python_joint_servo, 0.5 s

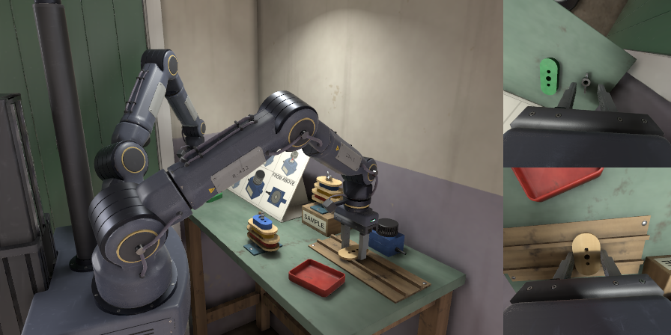R joints -12 66 0 60 -22 60 13, 612 -80 25, 0 0 -100, -19 98 0, 49. L joints 31 30 -26 95 1 42 -17, 330 550 45, 0 0 -100, -59 81 0, 41. Torso joints 486. Base. Camera 68 -819 528, 32 90 -29, 94 -34 -2
right.servo_j([-0.201, 1.155, -0.007, 1.050, -0.392, 1.039, 0.224])
right.gripper.move(0.049)
left.servo_j([0.542, 0.521, -0.459, 1.658, 0.021, 0.728, -0.299])
left.gripper.move(0.041)
torso.move(0.486)
base.move(0.000, 0.000, 0.000)

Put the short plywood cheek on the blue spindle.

right.servo_j([-0.265, 1.009, 0.062, 1.236, -0.451, 1.049, 0.027])
right.gripper.move(0.040)
